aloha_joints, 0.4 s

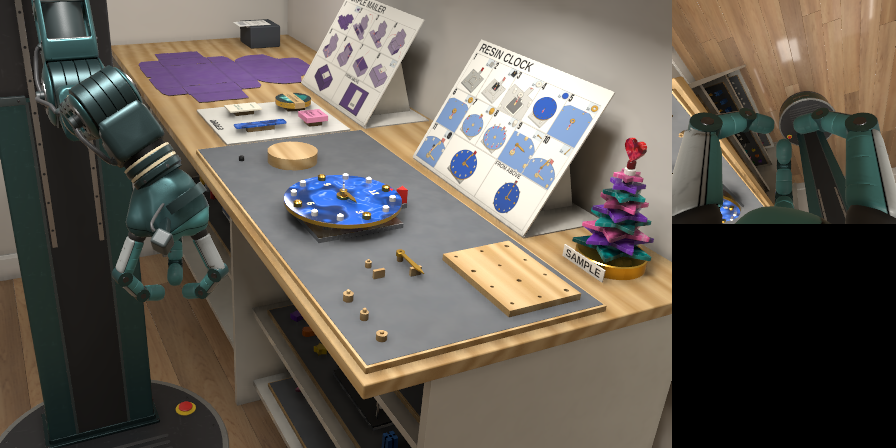R joints -1 24 88 26 -81 141, 558 61 977, 0 1 -100, -72 -69 0, 26, tips 0 -21 136, 18 11 136, -18 11 137. Torso joints 808. Base. Camera 1340 -93 1467, -81 38 -45, 41 91 4
[-0.026, 0.415, 1.530, 0.459, -1.406, 2.454, 0.17, 0.000, -0.021, 0.136, 0.018, 0.011, 0.136, -0.018, 0.011, 0.137, 0.808, 0.000, 0.000, 0.000]

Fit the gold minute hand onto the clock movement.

[-0.028, 0.418, 1.524, 0.458, -1.404, 2.455, 0.17, 0.000, -0.020, 0.136, 0.019, 0.010, 0.136, -0.018, 0.010, 0.137, 0.808, 0.000, 0.000, 0.138]
